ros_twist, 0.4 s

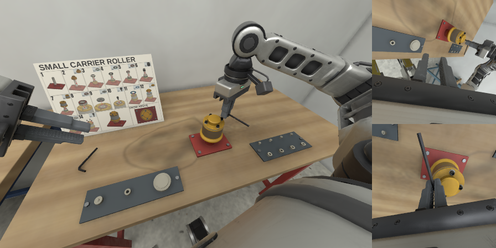R 342 -302 155, 0 0 -100, -24 97 0, 4. L 353 78 240, 1 -71 -71, 0 -71 71, 23. Base. Camera 113 -37 422, 64 -32 -70, -45 -89 0

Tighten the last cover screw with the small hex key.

right_twist: {linear: {x: 0.007, y: 0.017, z: 0.000}, angular: {x: 0.00, y: 0.01, z: -2.22}}
right_gripper: {position: 0.000}
left_twist: {linear: {x: 0.000, y: 0.000, z: 0.000}, angular: {x: 0.00, y: 0.00, z: 0.00}}
left_gripper: {position: 0.023}
cmd_vel: {linear: {x: 0.000, y: 0.000}, angular: {z: 0.000}}
